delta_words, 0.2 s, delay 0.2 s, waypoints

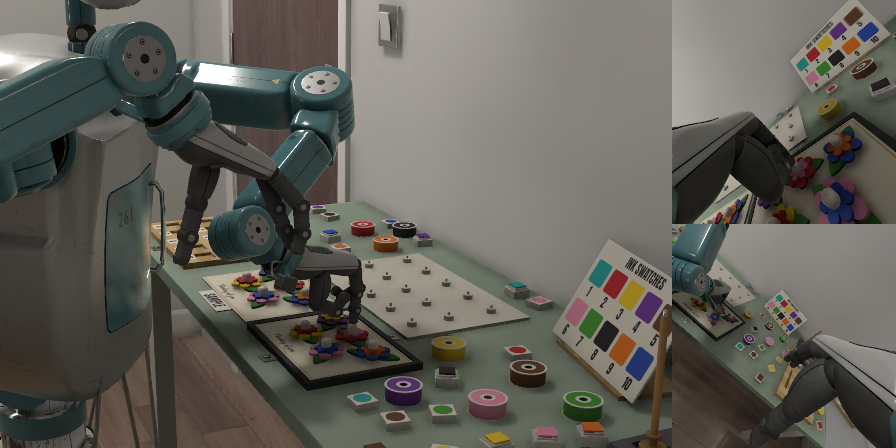R -98 301 993, 0 100 0, 91 0 41, 96, tips 15 -12 123, 21 106 124, 4 106 125. L 22 521 1373, 29 94 19, -78 35 -52, 0, tips 21 -44 80, 17 -48 124, 6 -44 74. Base. Camera 564, 0 27 96, 100 0 0

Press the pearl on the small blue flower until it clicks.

R left 1 L left 20 up 10 near 30 tipaway 0t501500501i499500501m500500500 B500500500
